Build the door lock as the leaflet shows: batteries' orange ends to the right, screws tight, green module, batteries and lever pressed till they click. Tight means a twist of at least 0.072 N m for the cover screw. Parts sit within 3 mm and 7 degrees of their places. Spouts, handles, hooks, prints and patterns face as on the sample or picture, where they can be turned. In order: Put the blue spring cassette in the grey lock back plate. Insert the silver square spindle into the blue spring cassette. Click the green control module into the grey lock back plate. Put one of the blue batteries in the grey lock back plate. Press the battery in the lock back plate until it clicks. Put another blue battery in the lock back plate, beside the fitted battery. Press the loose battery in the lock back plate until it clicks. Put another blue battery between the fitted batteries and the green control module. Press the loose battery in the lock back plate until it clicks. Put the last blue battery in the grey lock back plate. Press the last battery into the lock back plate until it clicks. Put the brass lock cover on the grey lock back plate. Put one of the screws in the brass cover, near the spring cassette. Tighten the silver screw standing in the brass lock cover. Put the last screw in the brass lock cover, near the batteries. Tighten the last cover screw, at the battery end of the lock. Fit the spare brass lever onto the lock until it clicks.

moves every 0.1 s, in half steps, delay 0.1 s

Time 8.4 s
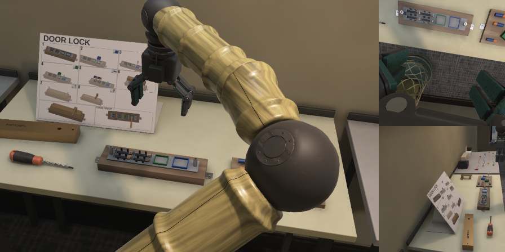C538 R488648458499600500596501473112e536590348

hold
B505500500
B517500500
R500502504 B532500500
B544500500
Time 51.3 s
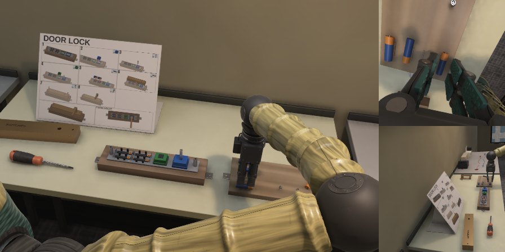C538 R549712465500600500486500401025e565616352

R498512501500502500500
R498522501
R500526500
R499522498
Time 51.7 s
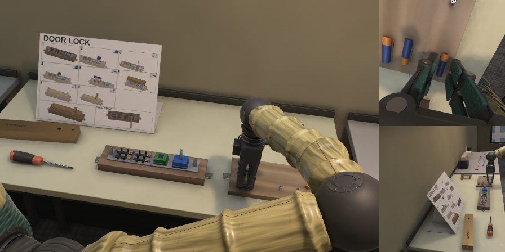C538 R549714465500600500485500401025e565616353

R497516499e504508503
R498510501e504508503
R500506500e502504504
Re500500500
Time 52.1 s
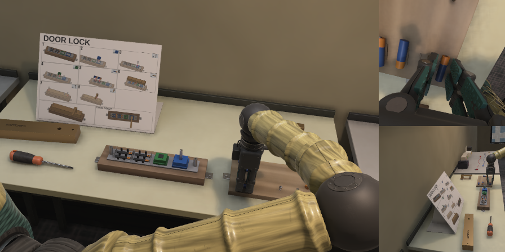C538 R549718465500600500485500401025e565617354

hold
R498498501500500500484
hold
hold
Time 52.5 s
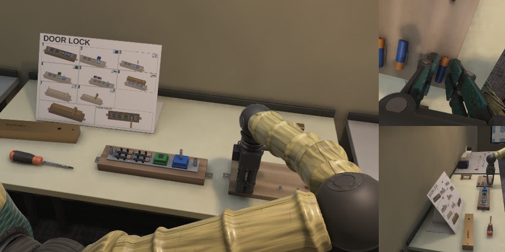C538 R549719465500600500485500401024e565617354

hold
hold
R497498499500500500495
hold
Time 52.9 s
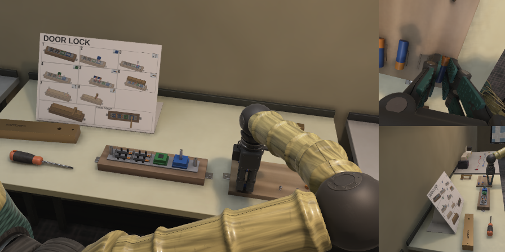C538 R549719465500600500485500401013e565617354

hold
R500500500
R500498500
R498484501
R494466501e496490495
R482446504e491482495
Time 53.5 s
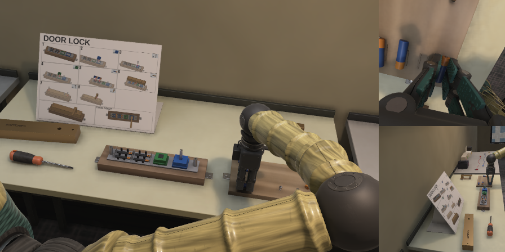C538 R549717465499600500485500401013e565617354

R469434509e485472501
R450434516e480462514
R430442521e477456527
R418458524e474454537
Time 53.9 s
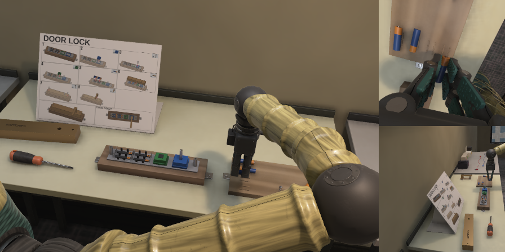C538 R543704467500600500485500401013e562611354

R412470525e470454544
R407478528e469456551
R401484531e468460558
R399492530e464462562
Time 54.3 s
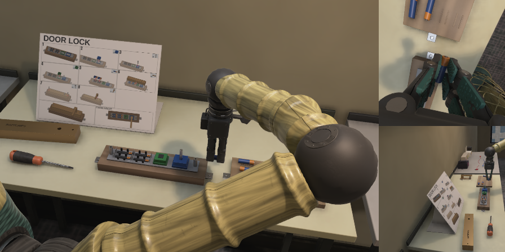C538 R524697473500600500485500401013e555600364

R400496531e460464564
R400498531e459466567
R397498530e456466569
R397498530e451468568
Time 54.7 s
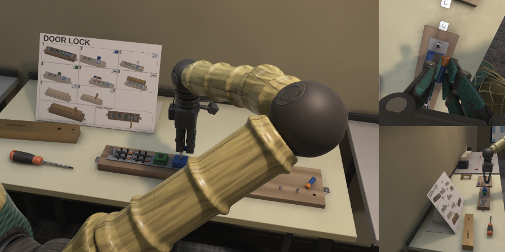C538 R502696479500600500485500401013e546591378

R399500530e449472569
R400502531e447476568
R403504530e447480568
R408512530e448484568
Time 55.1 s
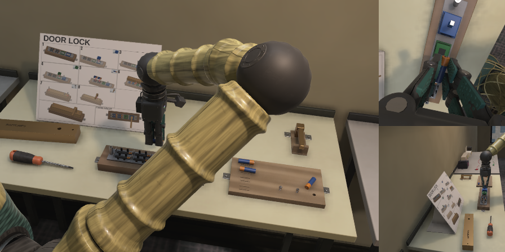C538 R479696486500600499485499401013e534584394

R415522526e450490567
R433534522e457498559
R452538517e468504549
R473536509e484508535
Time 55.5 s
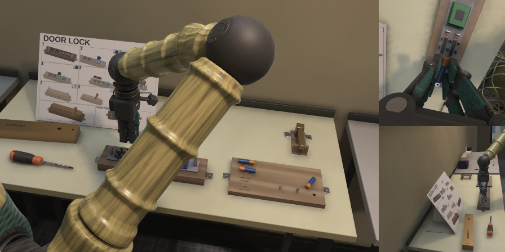C538 R461700491500600499485499401013e523581408

R488530503e493508521
R496522500e497508513
R498514501e499506507
R500506500
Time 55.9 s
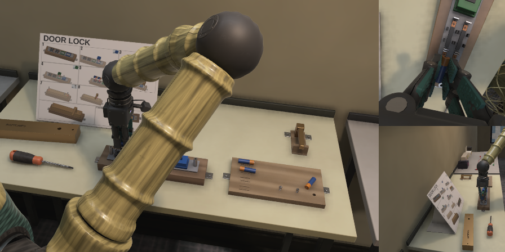C538 R457707492500600500485500401013e520582414

hold
hold
hold
R500502500
R501506502500498500500
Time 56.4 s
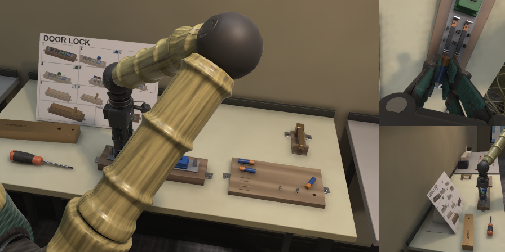C538 R457708492500600500485500401013e520583415

R501508502
R500508500
R499508498
R499508498
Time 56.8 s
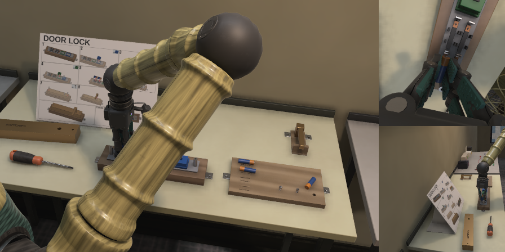C538 R458710493500600500486500401013e520583416

R500508500
R500508500
R498506501
R500500500
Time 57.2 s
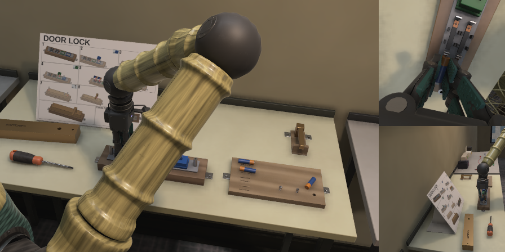C538 R458711493500600500486500401013e520584416

hold
hold
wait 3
R500498500500500500510
R498498501500500500505
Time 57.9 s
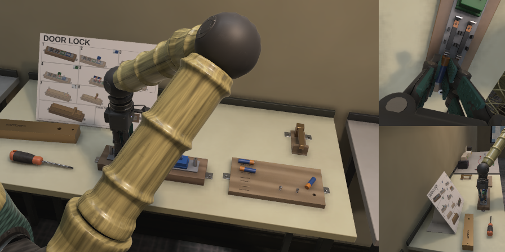C538 R458711493500600500486500401013e519584416

hold
hold
hold
R500494500
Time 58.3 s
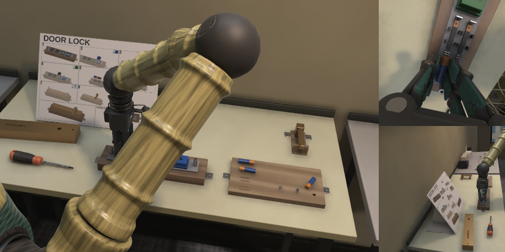C538 R458711493500600500486500401018e519584416

R499484498
R499482498
R500486500501500497500
R500492500
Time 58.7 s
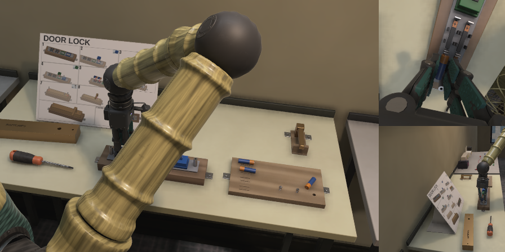C538 R458709492499600500486500401018e519583415

R498496501
hold
R500500500500500500481
hold
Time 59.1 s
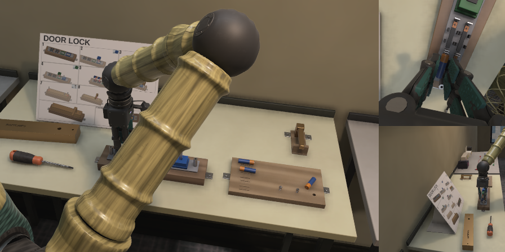C538 R458708493501600500486500401018e518581415

hold
hold
R500504500
R500512500
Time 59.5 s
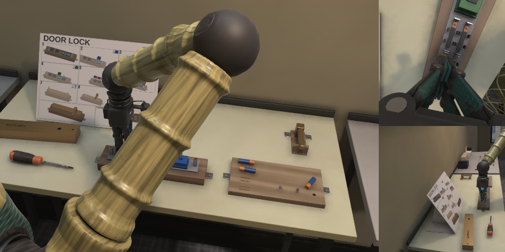C538 R458708493501600500486500401000e518581414

R500518500
R498520501e503512512
R500522500e505512511
R500520500e501508511
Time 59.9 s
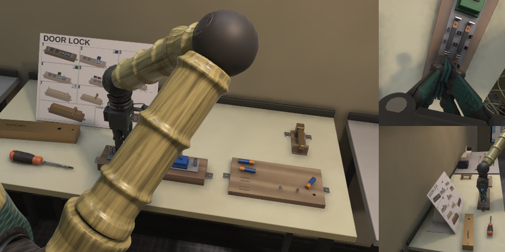C538 R458711493501600500486500401000e519583416

R500522500e497506513
Re496506511
hold
hold
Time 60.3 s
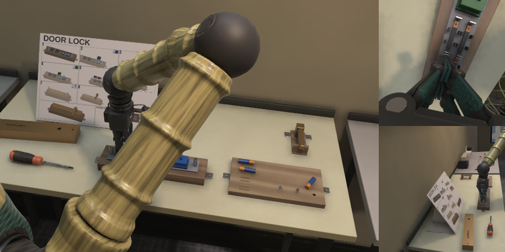C538 R458711493500600501486501401000e519583416

hold
R500506500
R500488500
R509462500
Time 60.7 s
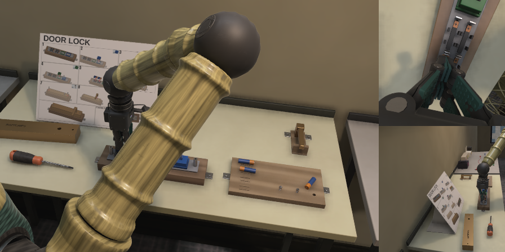C538 R458711493500600500486500401000e519583416

R521438498500500500500e523490460
R547440497e540498449
R569454500498500501525e543504448
R585468501e548512448
